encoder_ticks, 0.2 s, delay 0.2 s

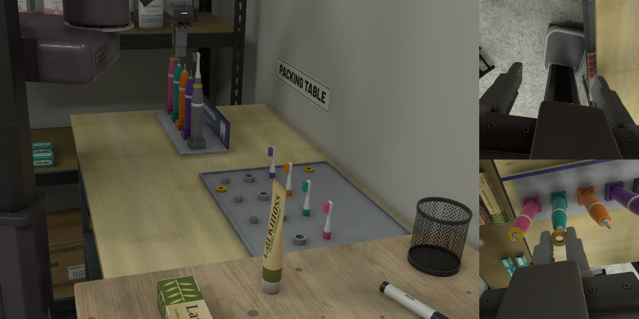R joints 13 35 23 88 0 34 54, 476 -285 206, 1 0 -100, -93 -38 -1, 20. L joints -17 3 17 123 0 37 17, 335 104 326, 0 0 -100, 0 -100 0, 94. Torso joints 876. Base. Camera -1050 -503 549, 92 3 -39, 5 -100 5
2197,2446,2305,3052,2053,2433,2666,20,1852,2080,2245,3444,2048,2472,2244,94,876,0,0,2048

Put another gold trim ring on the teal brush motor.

2198,2461,2312,3047,2054,2417,2665,0,1852,2080,2245,3444,2048,2472,2245,94,876,0,0,2048
